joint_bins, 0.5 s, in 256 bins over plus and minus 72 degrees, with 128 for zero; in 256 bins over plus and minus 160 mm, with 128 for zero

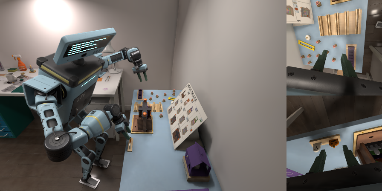R joints 102 45 -87 123 -125 79 -115, 487 -147 67, 39 11 -91, -27 96 0, 46. L joints 120 71 -76 128 -94 93 -36, 445 319 219, 31 0 -95, -95 5 -31, 38. Torso joints 401. Base. Camera 771 -773 778, -24 81 -53, 96 29 0

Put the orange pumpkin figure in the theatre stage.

123 126 125 124 121 124 128 108 128 128 128 128 128 128 128 89 128 128 128 128
